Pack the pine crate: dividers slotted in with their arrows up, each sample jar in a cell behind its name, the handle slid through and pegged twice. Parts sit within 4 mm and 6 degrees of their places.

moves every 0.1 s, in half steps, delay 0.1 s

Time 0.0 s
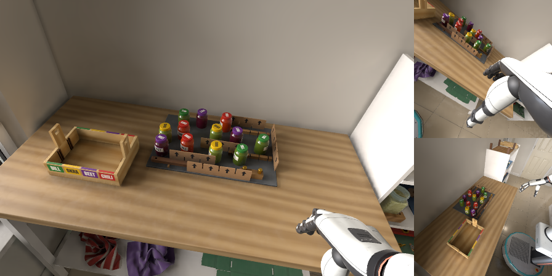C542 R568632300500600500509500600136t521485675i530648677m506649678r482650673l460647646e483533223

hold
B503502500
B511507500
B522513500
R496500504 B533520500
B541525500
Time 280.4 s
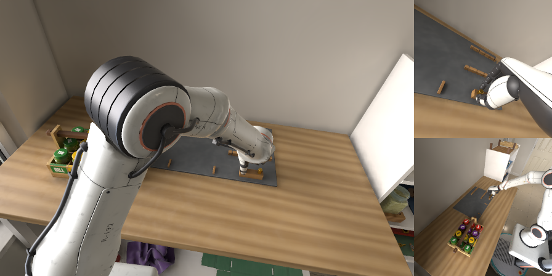C542 R552672402502600504539495592003t521549677i522584679m509561605r486557594l469555584e485545311

Rt501505498i501494498m500500499r500500499l501500499
Rt501509497i502490497m500500496r500500496l501501496
Rt501512496i502489496m500500495
R499496499m500500495r500500496l501501496
R499486499t501512496i502488496m500500495r500500496l501501497
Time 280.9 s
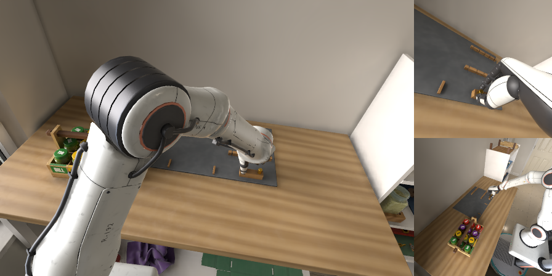C542 R552672402502600504539495592000t521550676i523582678m509562601r486557590l470556581e485545311

R497474500t501512497m500500496r500500496l501501497
R499468499m500500496r500501496l500501497
R499466499m500500496r500501496l500501497
R497458500
R489452500m500500496r499501496l500501497
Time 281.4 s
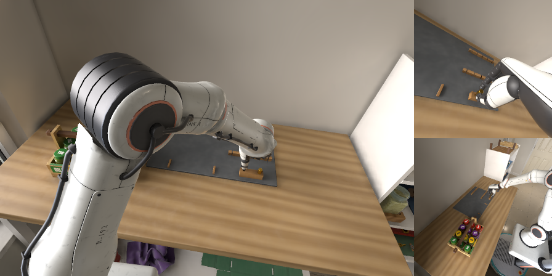C542 R552665402502600505539495592000t521550677i523582678m509562594r486558584l470558575e482543309

R459456503499496501500
R424464505499494501500m500501497r499502498l500501498
R401472509500492500500
R396478509500490500500m500502498r500502499
R394480510499490501500
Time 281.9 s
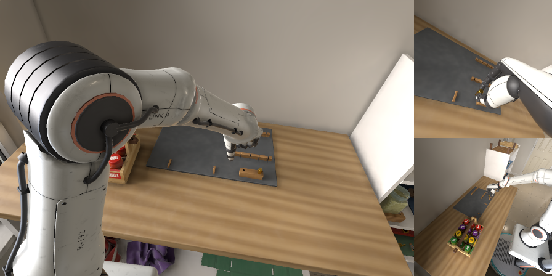C542 R534655404502600505535495594001t521550677i523582678m509563590r486560580l469559573e472538302

R394478510499490501500
R396478509499490501500
R396478509500488503500
R397480510500488503500
R394480510500490503500
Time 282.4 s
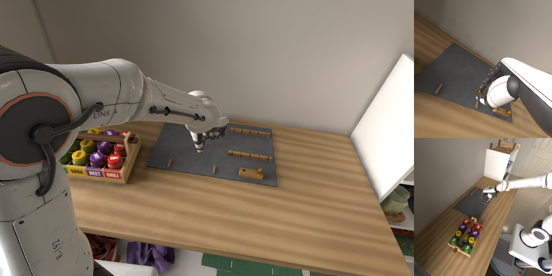C542 R506650406502600505525495597002t521550677i523582678m509565589r486560580l469559572e460534293

R394478510500490503500
R394476510500490503500
R397478510499490501500
R394478510499490501500
R394478510500490503500
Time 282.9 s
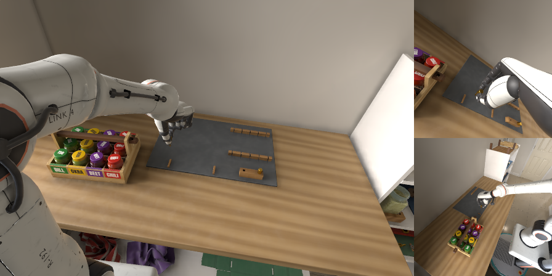C542 R477644409502600505517495598002t521550677i523582678m509565589r486560580l469559572e454533284

R396480509500490503500
R398480509500490503500
R406482510499490504500
R427484508500492503500
R446488505
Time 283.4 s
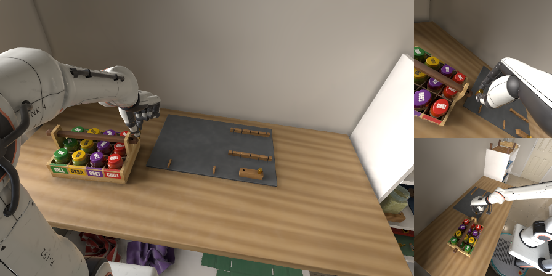C542 R451639411501600505508495600002t521550677i523582678m509565589r486560580l469559572e453533281

R472494501500498503500
hold
R500500500
hold
R501500499
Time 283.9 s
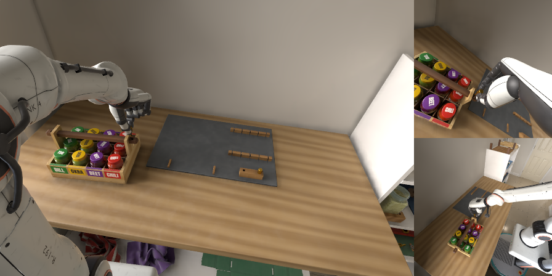C542 R445638411500600505507495600002t521550677i523582678m509565589r486560580l469559572e453533281

R503504497
R503506497501500501500
R503508497503500500500
R503508497t502512496r500501499
R500508497
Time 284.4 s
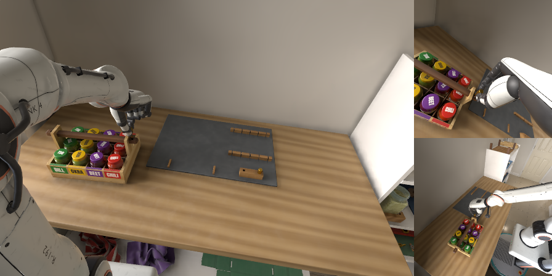C542 R445640411500600506507494600002t521550677i523582678m509565589r486560580l469559572e453533281

R501510499
R501512499
R501512499
R501514499
R501516499
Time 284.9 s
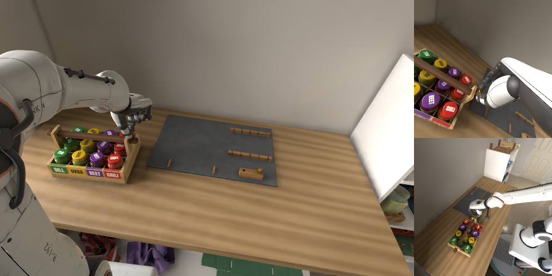C542 R445643411500600506507494600002t522550676i523582678m509565589r486561579l469559572e453533282

R501518499
R501518499
R500510500
hold
hold
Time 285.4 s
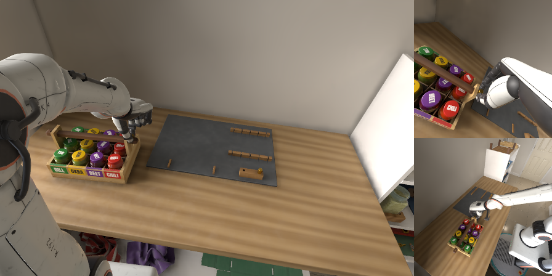C542 R445647411500600506507494600002t522550676i523582678m509565589r486561579l469559572e453533285

hold
hold
R501500499
R504500498
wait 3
Rt501506498i501494498
Rt500499500i500499500
Ri500501500
Rt500499500i500502500
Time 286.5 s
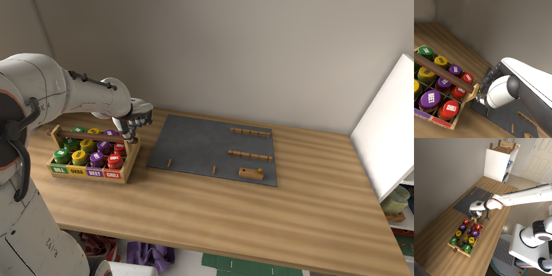C542 R446647411500600506507494600003t522549676i523583679m509565589r486561579l469559572e453533285

Rt500498500i500502500
Rt500497500i499503500
Rt500492500i499508500m500497504r500498505l501498504
Rt500487500i499513499m500499505l500498504
Rt500488500i499513499m500498510r500496506l501497508
Rm500501507r500498507l500499505
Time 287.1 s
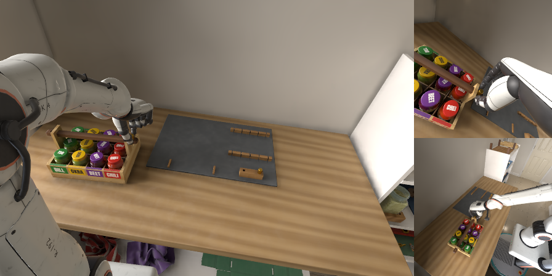C542 R446647411500600506507494600016t522540677i522592678m509562592r486559583l469558575e453533285

Ri499504500m500500504r500499506l500500504
Rm499500503r500501505l500500502
R501488499m499500503r500500503l501500502
R500468500m500500503r500500503l501500502
R514460497500502500500m500500503l501500502
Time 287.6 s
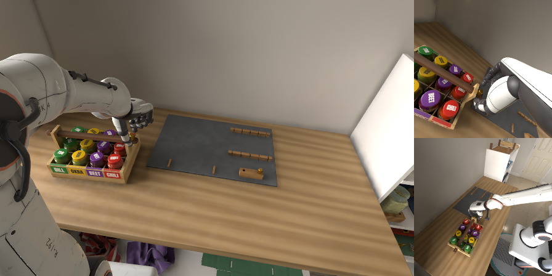C542 R446647411500600506507494600028t521533676i521601678m509562601r486557592l469556582e453533284

R541468494500504500500m500500503l500499502
R569488491500508500500m500500503l500499501
R590508489500512500500
R599520488499514499500
R602524488499516499500
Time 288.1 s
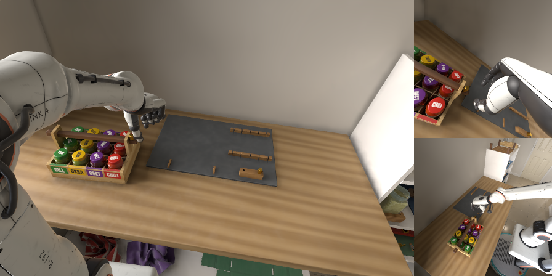C542 R459641410500600506513494599028t521533676i521601678m509562605r486557594l469555584e453533280

R603524487500516500500
R603524487501514499500
R603522487500514497500
R602522488500516497500
R604522488500516497500
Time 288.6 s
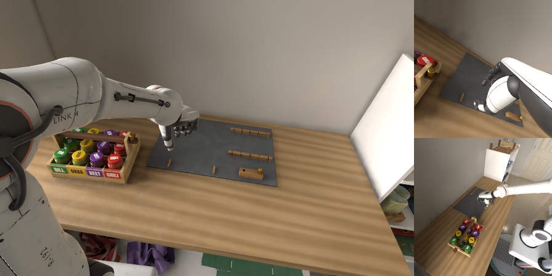C542 R486648408500600506526495596028t521533676i521601678m509562605r486557594l469555584e455534286

R603524487500514497500
R604526485500514497500
R603524487500516497500
R603524487500516497500
R602524488500514497500
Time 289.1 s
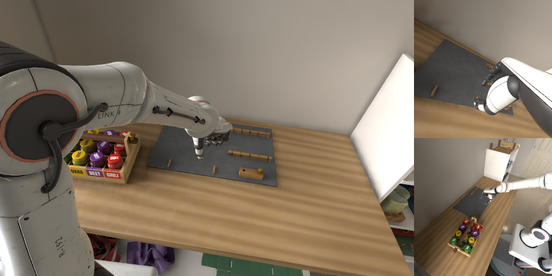C542 R514654405501600505539495592028t521533676i521601678m509562605r486557594l469555584e462535295

R602524488500514497500
R603524487500516497500
R600524487500516497500
R600524487500514497500
R597522487500514497500
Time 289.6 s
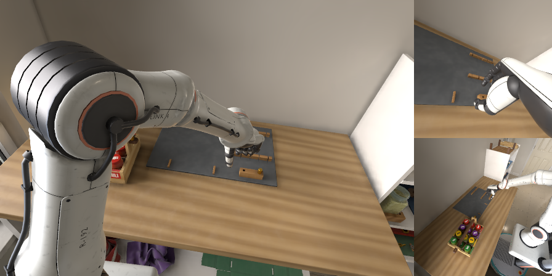C542 R542661403501600505551496586028t521533676i521601678m509562605r486557594l469555584e473539304

R593520489500514497500
R579518492500512497500
R558514494500510497500
R534506496
R514500497
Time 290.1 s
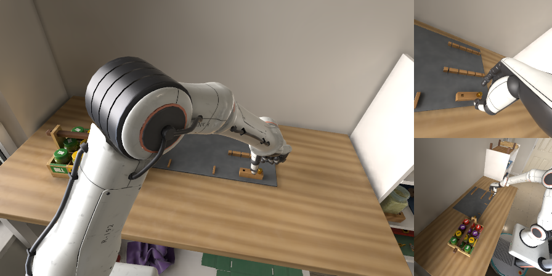C542 R565667400501600504561496579028t521533676i521601678m509562605r486557594l469555584e486545311

R501498499500502497500
hold
hold
hold
hold
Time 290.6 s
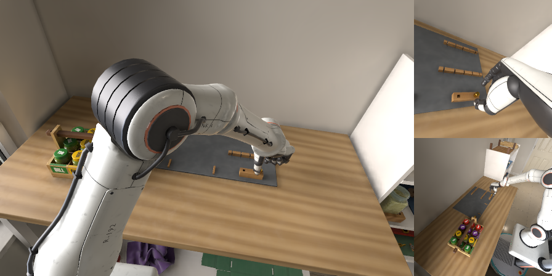C542 R567667400502600504562496578028t521533676i521601678m509562605r486557594l469555584e486546311

hold
R496498499
hold
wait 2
R499504499t500504500i500496500
R499512499
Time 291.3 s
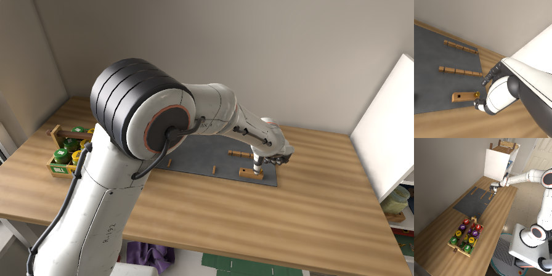C542 R567667400502600504562496578027t521533676i521601678m509562605r486557594l469555584e486545311

R499516499t500504500i500496500
R500516497t500504500i500496500
R500514497i500496500
R497514497t500503500i500496500
R497508497t500503500i500496500
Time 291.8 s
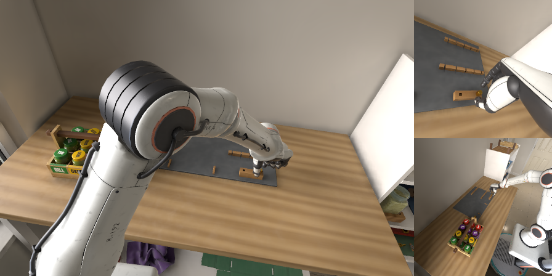C542 R567671400502600504562496579018t522539676i522595678m509562605r486557594l469555584e488547312

R499502499t500504500i500496500
Ri500496500
Rt500504500i500496500
Rt499503500i500496500
Rt499504500i500495500
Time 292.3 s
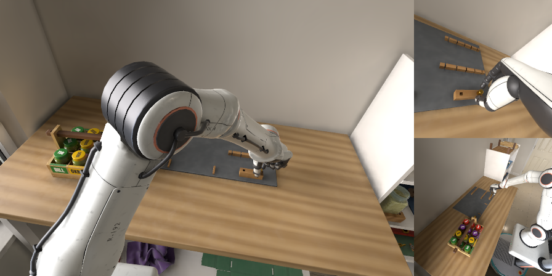C542 R567672400502600504562496578010t522544676i522589678m509562605r486557594l469555584e488547313

Rt499504500i500495500
Rt500504500i500495500
Rt500504500i500495500
Rt500501500i500495500
R499496499t501503499i501496499m500500499r500500499
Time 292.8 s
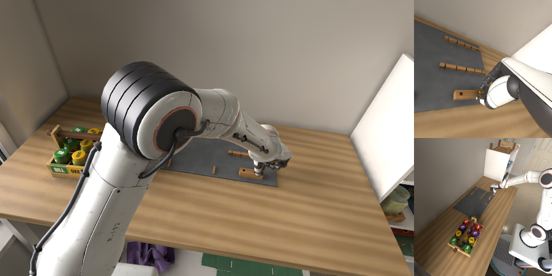C542 R567672400502600504562496578002t521549677i522583679m509562605r486557594l469555584e488547313

R499486499t501507498i501493497m500500496r500500496l501501497
R499474499t501512496i502490496m500499495l501501496
R497466497m500500495r500500496
R497462497t501512497m500500495r500500496l501501496
R499454499t501511497m500500496r500500496
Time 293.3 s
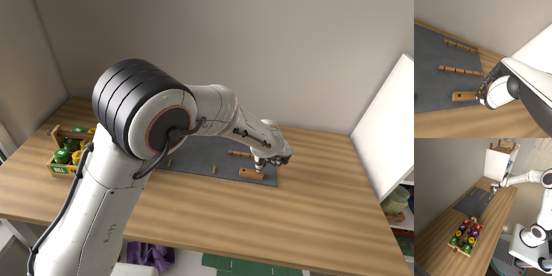C542 R566667400503600504562495578001t521550676i523582678m509562600r486557589l470556580e486546311

R499442499i501490497m500500496r500501496l500501497
R499424499m500500496r499501496l500501497
R499408499m500500496r499501496l500501497
R492402500m500500496r499501496l500501497
R480406501500498500500m500500496l500501497
